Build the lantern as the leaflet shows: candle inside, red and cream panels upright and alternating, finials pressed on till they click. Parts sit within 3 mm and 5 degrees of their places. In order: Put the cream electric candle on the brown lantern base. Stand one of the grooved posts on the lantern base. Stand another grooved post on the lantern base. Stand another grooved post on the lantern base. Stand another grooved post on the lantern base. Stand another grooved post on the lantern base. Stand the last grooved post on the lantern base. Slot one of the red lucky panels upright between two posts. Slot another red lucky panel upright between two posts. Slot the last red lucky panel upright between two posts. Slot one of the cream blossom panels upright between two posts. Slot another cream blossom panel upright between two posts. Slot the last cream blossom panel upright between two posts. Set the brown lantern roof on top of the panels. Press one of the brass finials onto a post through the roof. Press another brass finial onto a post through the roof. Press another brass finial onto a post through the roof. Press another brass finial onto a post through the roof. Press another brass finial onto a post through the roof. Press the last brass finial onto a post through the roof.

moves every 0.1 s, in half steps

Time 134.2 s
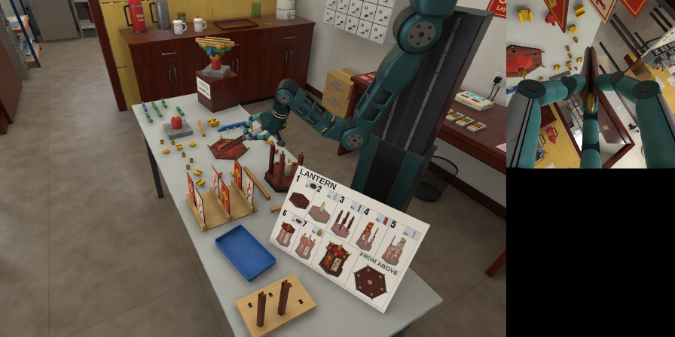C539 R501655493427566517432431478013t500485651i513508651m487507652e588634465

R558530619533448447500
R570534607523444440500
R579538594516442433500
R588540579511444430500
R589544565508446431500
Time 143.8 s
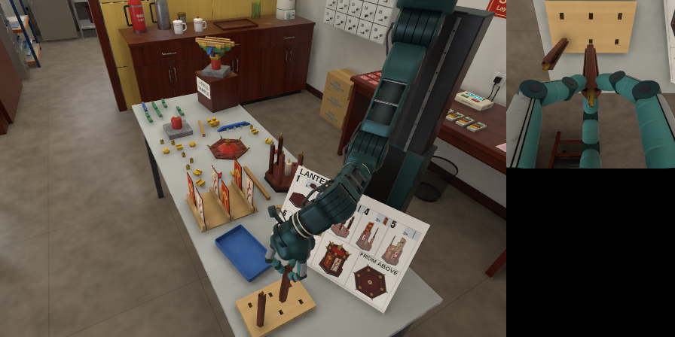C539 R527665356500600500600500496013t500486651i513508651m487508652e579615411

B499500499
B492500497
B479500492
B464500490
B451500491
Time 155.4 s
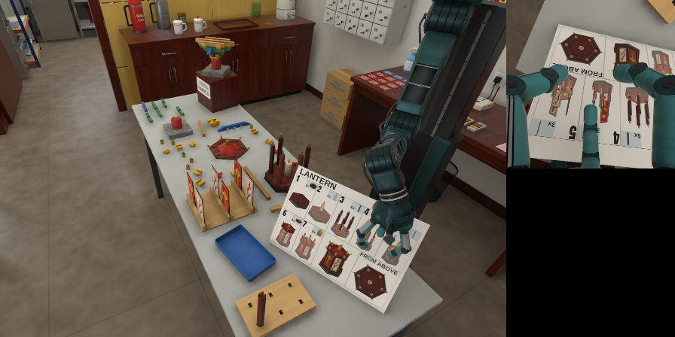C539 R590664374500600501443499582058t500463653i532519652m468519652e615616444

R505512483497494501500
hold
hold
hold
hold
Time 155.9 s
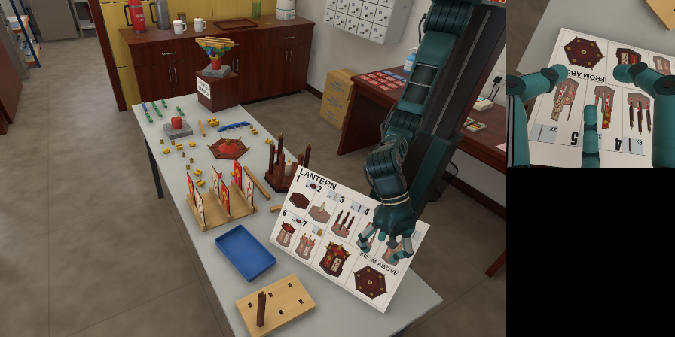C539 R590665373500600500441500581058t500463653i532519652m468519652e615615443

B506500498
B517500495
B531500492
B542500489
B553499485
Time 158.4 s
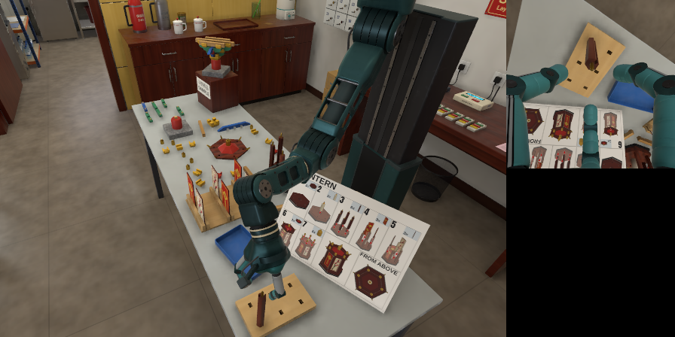C539 R513665348500600500453500588058t500463653i532519652m468519652e546615413

hold
hold
hold
hold
R499516502t500505500i497499501m503498500
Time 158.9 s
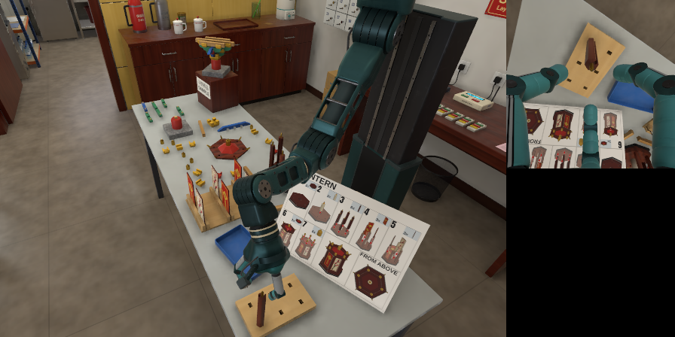C539 R512665347500600500453500588058t500463653i532519652m468519652e546615413

R498536501t500510500i493496501m508495500
R496568501t500513500i490494500m510494500
R496586499t500513500i489494500m510494500
R498576499t500513500i489493500m511494500
R500552500t500513500i489494500m511494500
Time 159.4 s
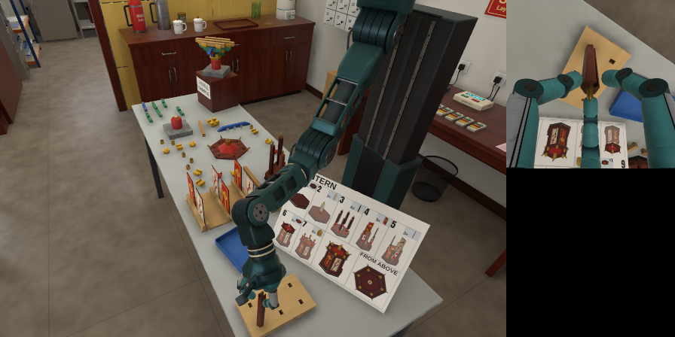C539 R512682347500600500453500588024t500482653i519511653m482511653e546615413

R500528500t500506500i489494500m510494500
R502514501t500505499i494497499m505497499
Rt500507497i493496496m507496496
Rt500516491i483490488m517490488
Rt500522487i475486482m525486482
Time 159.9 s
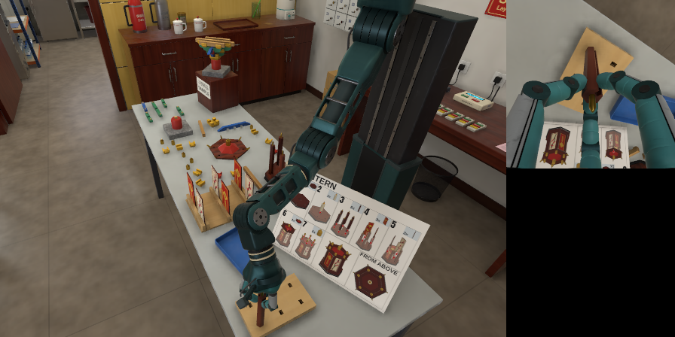C539 R512685347500600500453500588014t500486653i514508653m486508652e546614412

hold
Rt500524486i472484480m527484480
Rt500525484i471483478m528483478
Rm529483478
hold
hold
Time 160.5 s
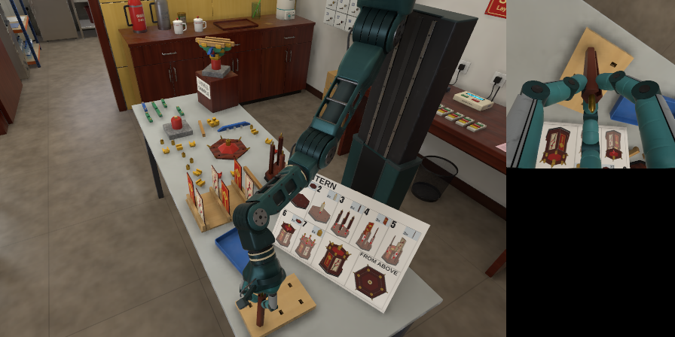C539 R512685347500600500453500588013t500487652i514508652m487508652e546614412

R500484500
R498468501
R493452511499498502500
R485448525501494502500
R465452553504488507500
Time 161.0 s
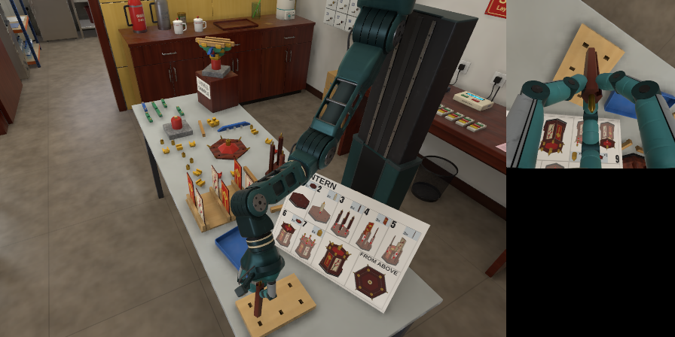C539 R510675351498600500450499587013t500487652i514508652m487508652e546616415

R445462580507480512500
R433474604510474517500
R428480613511472520500i472482478m528482478
R429486618513474522500i472482478m528482478
R429488616515474523500i472482478m528482478
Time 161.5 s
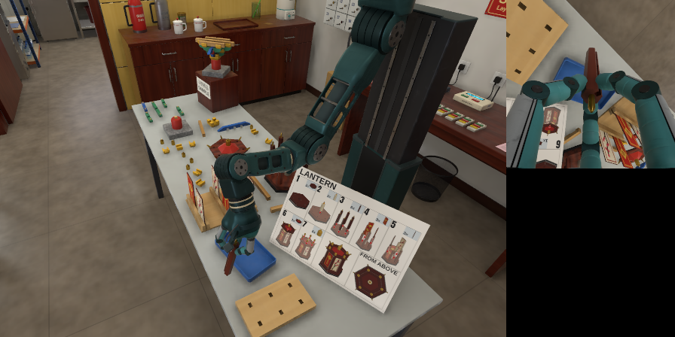C539 R492669378481598506434483573013t500487652i513508652m487508652e544621426

R431492616516476525500i472482478m528482478
R431492618516476527500i472482478m528482478
R431494618517476529500i472482478m528482478
R430492620517474529500i472482478m528482478
R435490619519474530500i472482478m528482478
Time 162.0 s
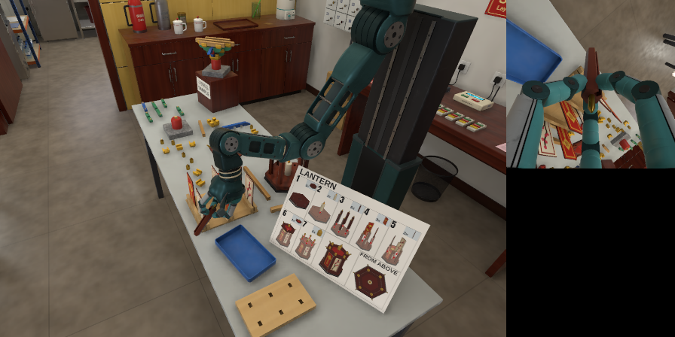C539 R474667409456589511427457554013t500486652i513508652m487508652e544625437

R438488622521474530500i472482478m527482478
R444482624523474529500i472482478m527482479
R452476626524472527500i472482478m527482479
R462470626527472524500i472482478m527482479
R471466629529474522500i472482478m527482479
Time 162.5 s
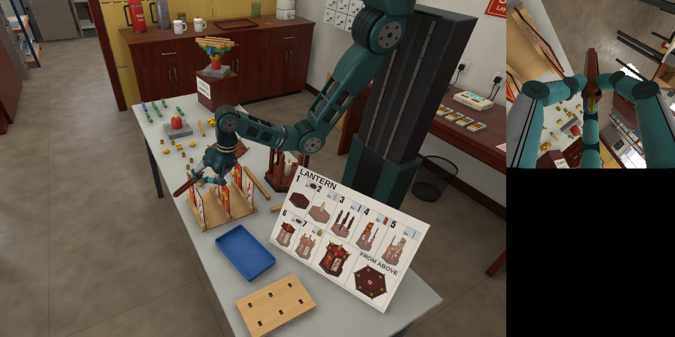C539 R460661441433573513430432525013t500486652i513508652m487508652e547629449

R485466631530474519500i472482478m527482479
R499470632531474515500i472481478m527481479
R522480632533472507500t500526484i472481478m527481479
R542490629534470499500i473481478m527481479
R561502620534470490500i473481478m527481479
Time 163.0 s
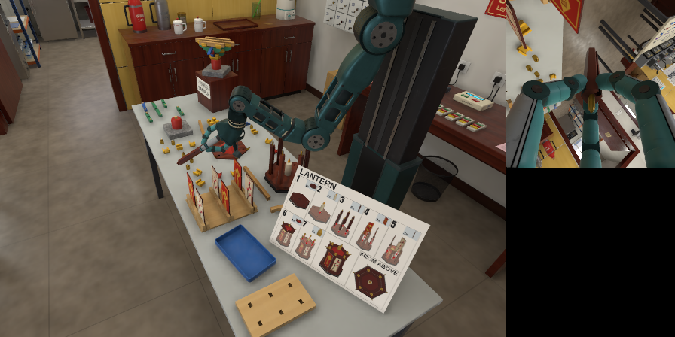C539 R465655475425565513433426487013t500487652i513508652m487508652e555632458

R575512613531470484500i473481478m527481479
R586520604529470479500i473481478m527481479
R592522597526472474500i473481478m527481479
R598522591523474469500i473481478m527481479
R601522587520474466500i473481478m527481479
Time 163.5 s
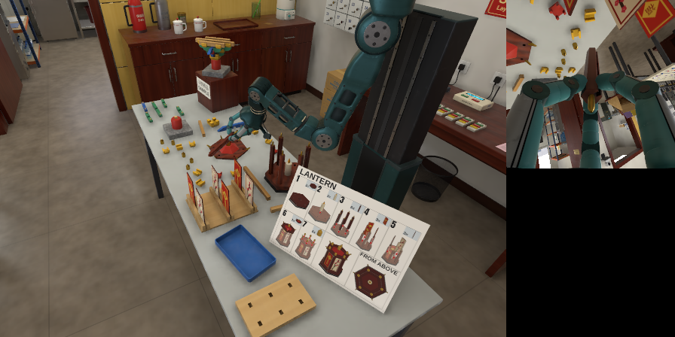C539 R488660500438578511427448455013t500486652i513508652m487508652e566635463

R603520586516476463500i473481479m526481479
R603516588514478462500i473481479m526481479
R602512590514480462500i473481479m526481479
R602508592514482464500i473481479m526480479
R600504591514482464500i473481479m526480479
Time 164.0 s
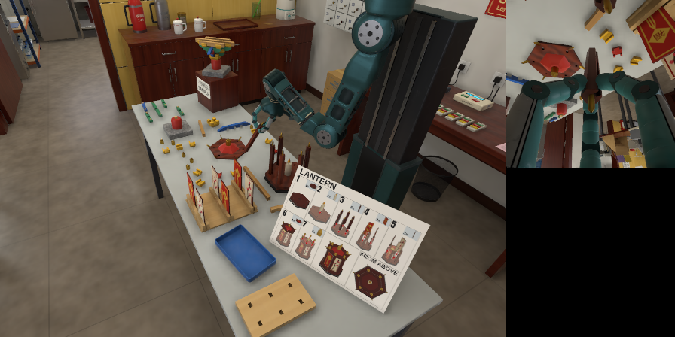C539 R516664523463592511426478436013t500486652i513508652m487508652e570635467

R601504585513482466500i473481479m526480479
R605508570511480466500i473480478m526480479
R605512547505478466500i473480478m526480479
R605522510497474466500i473480478m526480479
R599530477490472468500i473480479m526480480
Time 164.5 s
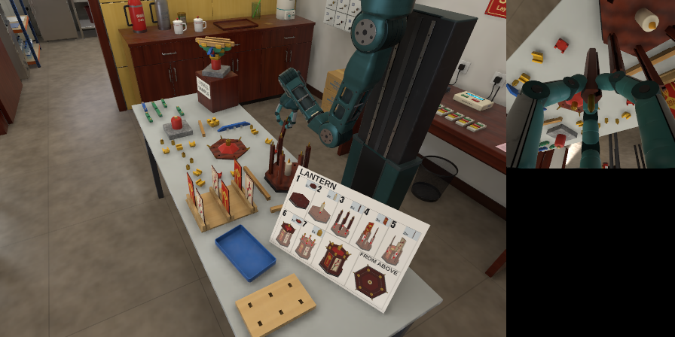C539 R543668534489599508438500422013t500486652i513508652m487508652e574636468

R582534458488474476500i473480479m526480480
R560532456488480484500i474480479m526480480
R534532468490488489500i474480479m526480480
R512528485i474480479m526480480
Ri474480479m526480480
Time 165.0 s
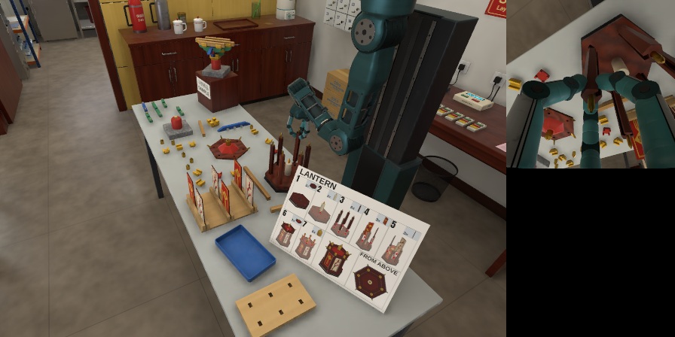C539 R555675526500600500448500414013t500486652i513508652m487508652e581637459

R498506499i474480479m526480479
Ri474480479m526480479
Ri474480479m526480479
Ri474480479m526480479
R502502499502500499500i474480479m525480479
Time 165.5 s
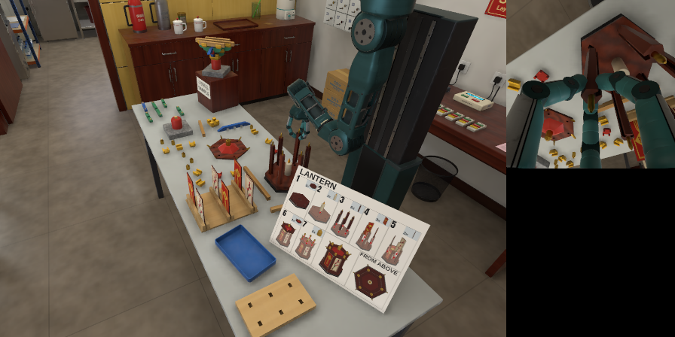C539 R555676526500600500448500415013t500486652i513508652m487508652e581637459

R504504499504500499500i474480479m525480479
R502508499t500526483i474480479m525480479
R500510500i474480479m525480479
R500510500i474480479m525480479
R500510500i474480480m525480480
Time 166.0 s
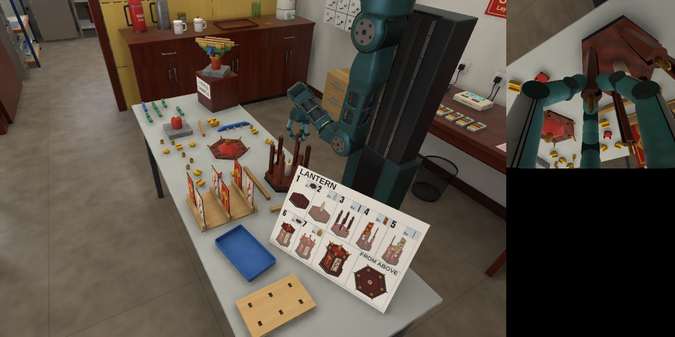C539 R555678526500600502448501415013t500487652i513508652m487508652e582637458

R500510500i474480480m525480480
R500510500i474480479m525480480
R500510500i474480480m525480480
R501510498i474480480m525480480
R500510500i475480480m525480480
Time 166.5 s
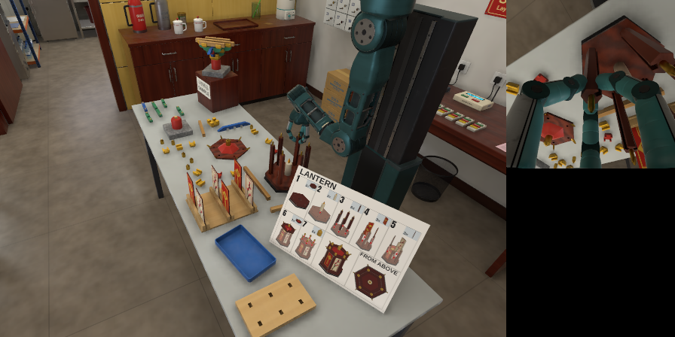C539 R555681526500600501448501415013t500487652i513508652m487508652e583637457

R500508500i475480479m525480480
R500506500i475480479m525480480
Ri475480479m525480480
Ri475480480m525479480
Ri475480480m525479480
Rt500520488i480485486m520485486
Rt500507496i493494496m507494496
R500498500t500499500i501500500m499500500
Rt500499500
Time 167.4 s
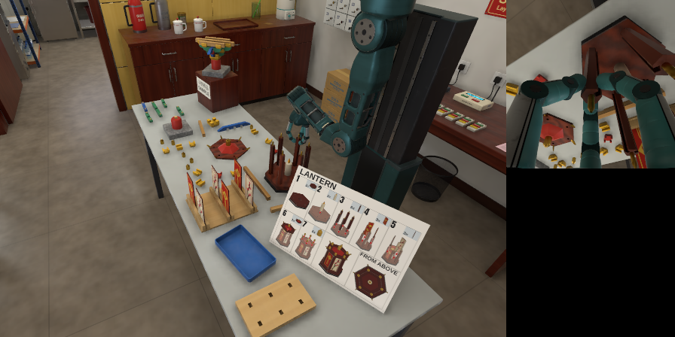C539 R555682526500600502448501415016t500485652i515508652m486508652e583637457

R500494500t500499500i501501500m499501500
R500482500t500498500i501501500m499501500
R500464500t500494500i504503500m496503500
R500448500t500488500i509505500m490506500
R494440498501498498500t500487500i511506500m489506500
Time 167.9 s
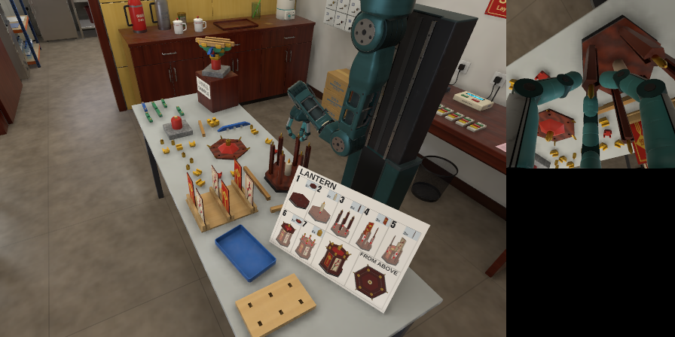C539 R555675526500600502448502415028t500478653i519511652m481511652e582637458

R474446489498488499500
R449460476498478499500
R416472457498464501500
R390476446498454501500
R376482438496448501500
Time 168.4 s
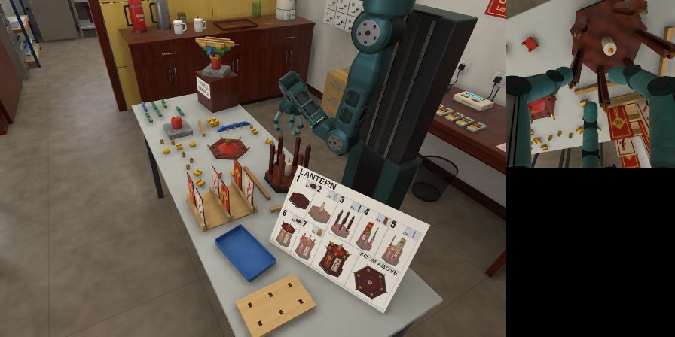C539 R539665518500600501469501405046t500469653i527516653m473516652e578636461

R373492435496446501500
R373504433498446501500
R375512433498446501500
R375516433498448501500
R376518431498450501500
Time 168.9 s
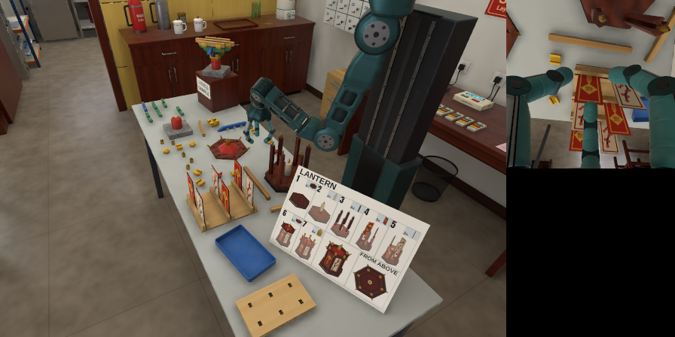C539 R507665501501600500516499401047t500469653i528516653m473516652e566635463

R374518431498450501500
R374518431498448501500
R376518429499448502500
R377518427499450502500
R377516427499452504500
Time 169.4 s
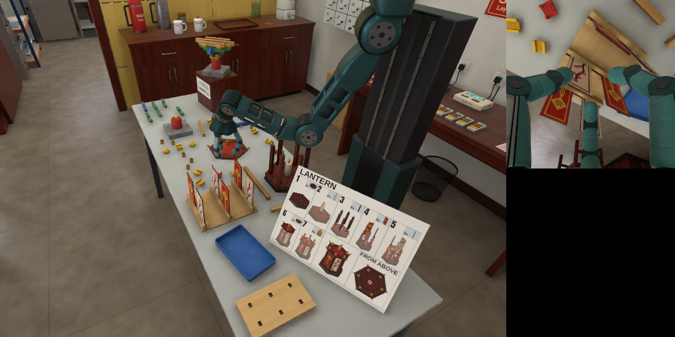C539 R476670483502600500558498418047t500469653i528516653m473516652e548629461

R379514428499452504500
R390514433499454504500
R405512443499460504500
R432508459499472504500
R457504474499484504500
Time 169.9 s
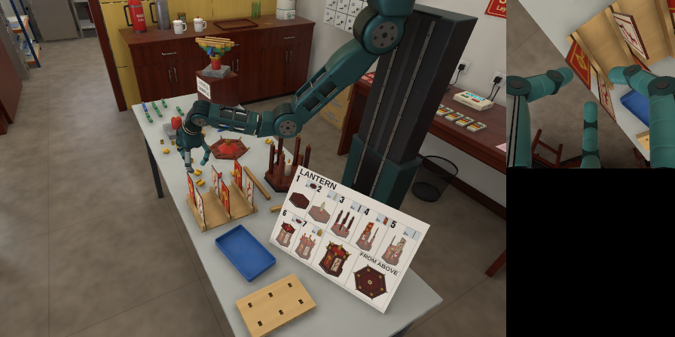C539 R450673467501600500583499444047t500469653i528516653m473516652e530618457

R480502488499492504500
hold
hold
hold
R492512498t500503500i497499500m502499500
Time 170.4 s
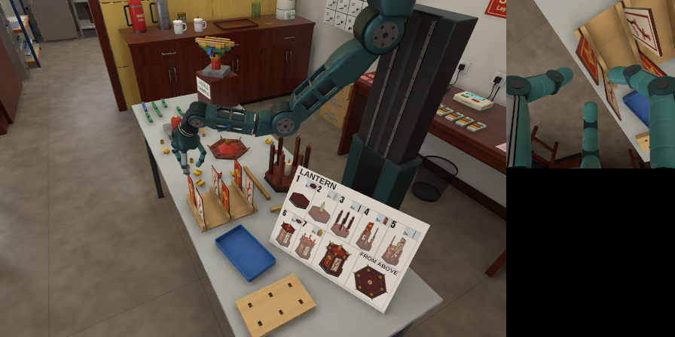C539 R448673466500600500585500447047t500469653i528516653m473516652e529617457

R487524494t500505500i496497500m504498500
R489544495t500505500
R496558499t500505500i496497500m504498500
R500554500t500505500i496497500m504498500
R500538500t500505500i496497500m504498500
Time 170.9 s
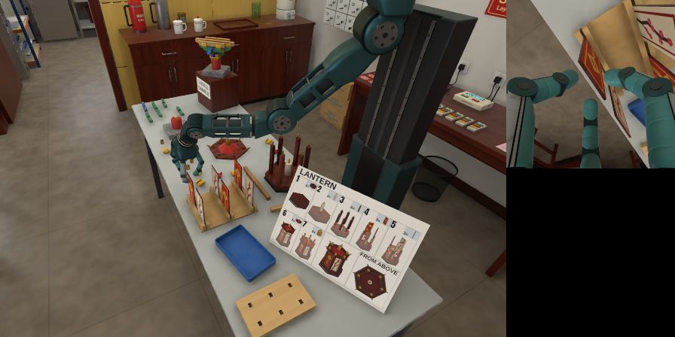C539 R446684465500600500585500447034t500476653i522513653m477513652e526615456

R500522500t500505500i495497500m504498500
R500512500t500505500i495497500m504498500
Rt500505500i495497500m504498500
Rt500505500i495497500m504498500
Rt500505500i495497500m504498500
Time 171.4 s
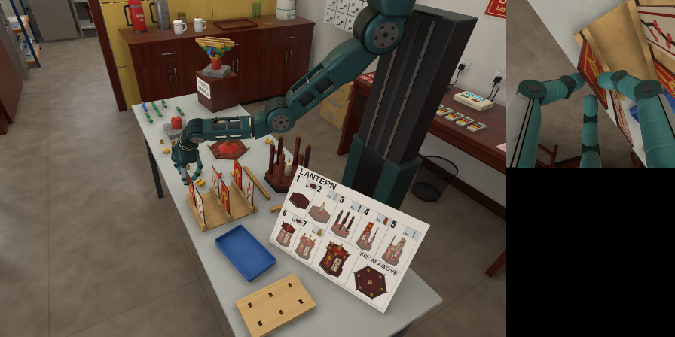C539 R445687465500600500585500447019t500484653i515509653m483510652e525614456

Rt500505500i495497500m504498500
Rt500505500i495497500m504498500
Rt500505500i495497500m504498500
Rt500500499i499499499m504497500
Rt500500499m504497500
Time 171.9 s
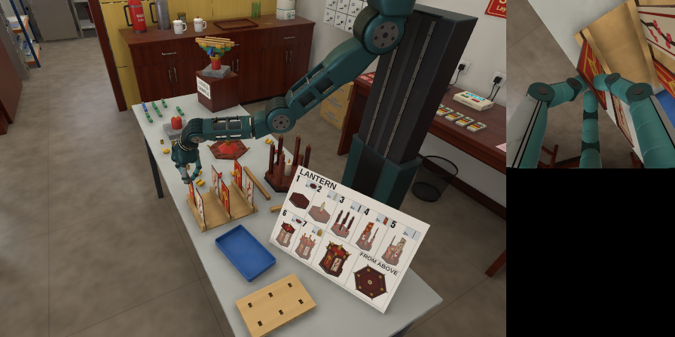C539 R446687465500600500585500447008t500489653i511506654m488507653e525614456

Rm505497500
Rm505497500
Rm505497499
Rt500504498i493496497m506496496
Rt500512494i483490490m515491489
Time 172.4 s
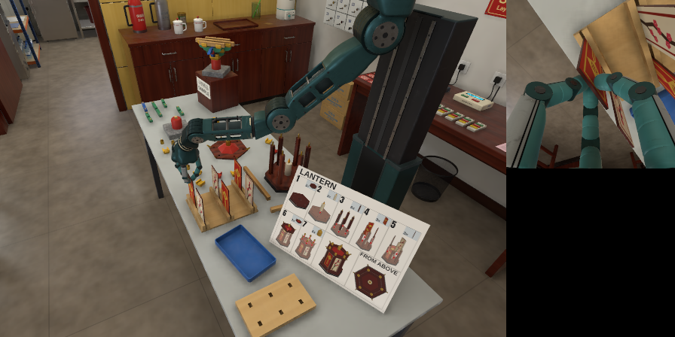C539 R446687465500600500585500447004t500490652i512507653m493504653e525614456

Rt500518489i475485482m523487481
Rt500518489i473485480m524486480
hold
R500498500
R500484500
R500468500
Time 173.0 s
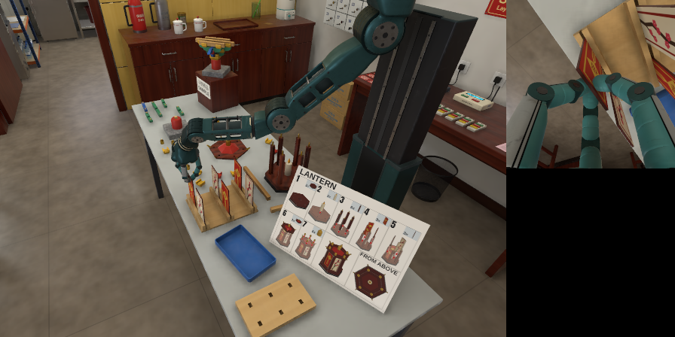C539 R446686465500600500585500447000t500493650i510506652m495503651e525614456

R500440500
R503418503
R519402515500504500500
R535398530501506498500
R551396543500508500500
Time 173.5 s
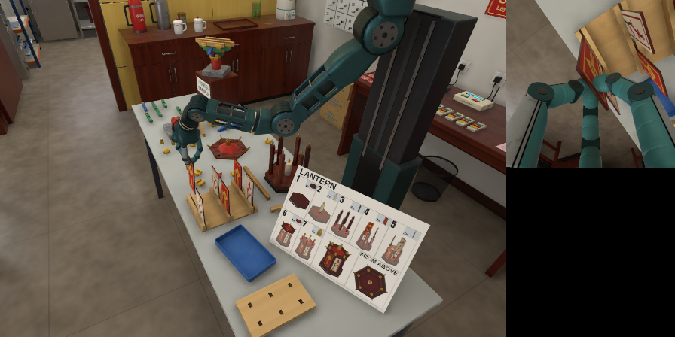C539 R449666468499600500584501445000t500493650i510506652m495503651e529618457

R559396551498510499500
R568400556498510499500
R573404559499510498500
R579412561501510496500
R581416559502510494500
